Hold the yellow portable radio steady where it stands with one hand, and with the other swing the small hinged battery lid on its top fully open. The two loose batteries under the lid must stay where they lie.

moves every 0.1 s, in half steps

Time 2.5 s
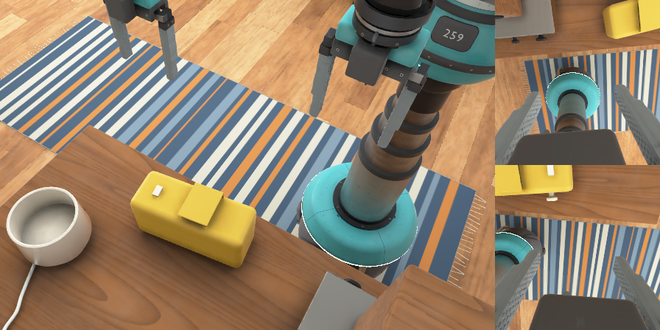C554 R469614379500600500414500551080e498551440 L538597335500600499414501551080e604554327

hold
R504504498498500501500 L496506500498502501500
R510508493496498502500 L491516500497506504500
R522518486493498504500 L481532499493512508500
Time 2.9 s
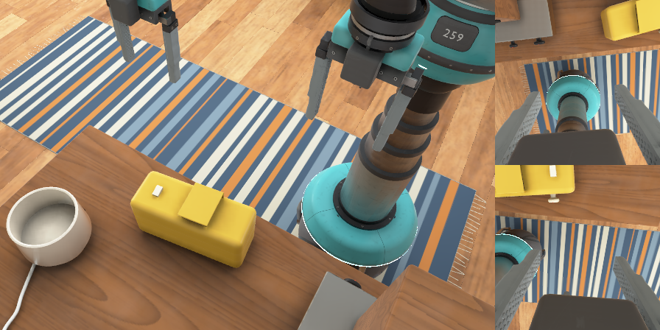C554 R470616378499600498414500550080e498551441 L537599335498600498416500554080e604554327

R532528476488496507488 L470548495490518515460
R538536473484496508500 L462560497487522518460
R540540469482496509500 L460566497485524519460
R543542466482494509500 L457570496485524519460
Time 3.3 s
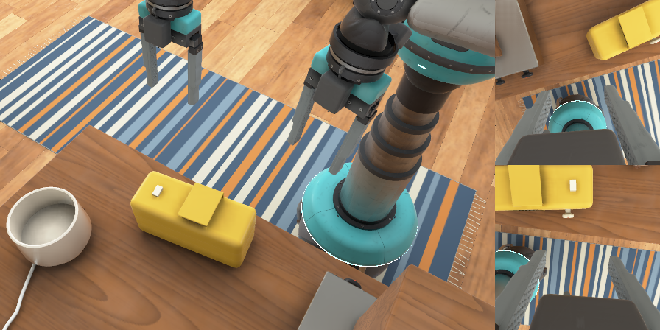C554 R479624372493599486412500547068e497554445 L528613334484598489426496567053e604561324

R542542464480494509500 L457570496485524519468
R539546466480494509500 L459572495484526520500
R536548465482494509500 L459572495484526522500
R532548463482494509500 L459570495486524521500
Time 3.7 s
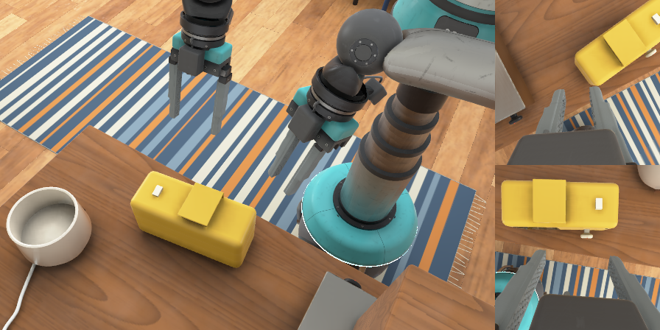C554 R488634364487595472410500543068e496557446 L519629333467593482442494581026e604570321

R529550462481494508500 L460570494485524519500
R526552464480496509500 L462570497484526520500
R519552463481496510500 L464570496486526521500
R513550464484494508500 L469564494487522518500
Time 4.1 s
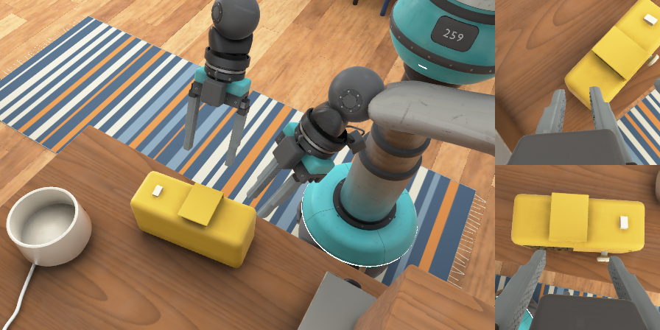C554 R493646356482589458408500540068e494560441 L511644332450584481459497591026e604580320

R504544469486494508500 L474556494488520516500
R497532477487496505500 L480540497490514512500
R498520488492498502500 L490526498495508507500
R499508494496500502500 L496512500497506504500
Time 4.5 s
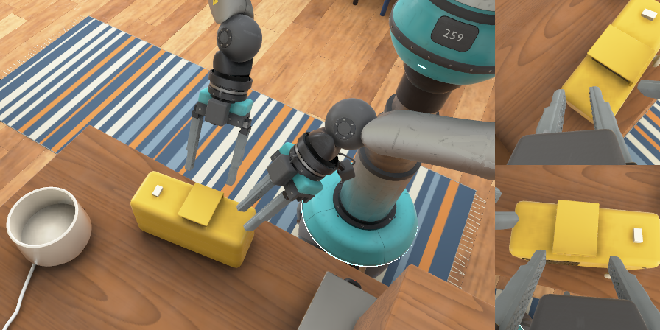C554 R493652351481585451407500537068e492564436 L507652331442579481468500595026e604587320

R499502498 L499504498
hold
hold
L498502501
R501504497 L494506501
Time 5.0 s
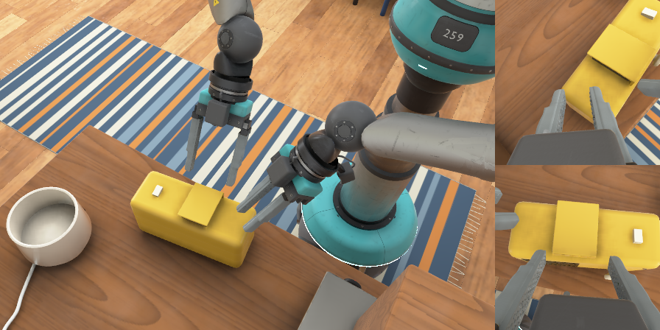C554 R493652351480585451407500537068e492565436 L507652331442579481469500595026e604588320

R500506496 L489514501
R500512491499498498500 L484524500
R498518488 L482530500
R496522488 L486530503
